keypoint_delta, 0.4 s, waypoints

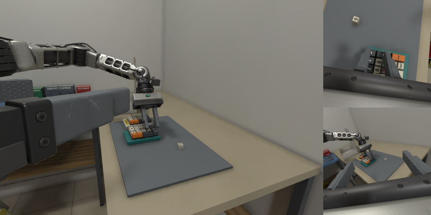R -92 34 151, 35 7 93, 94 0 -35, 110. L -32 236 570, 22 80 -56, -93 0 -36, 30. Camera 299, 0 28 96, 100 -2 0

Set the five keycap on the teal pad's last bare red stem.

R500500500 L593508451482503503486503492
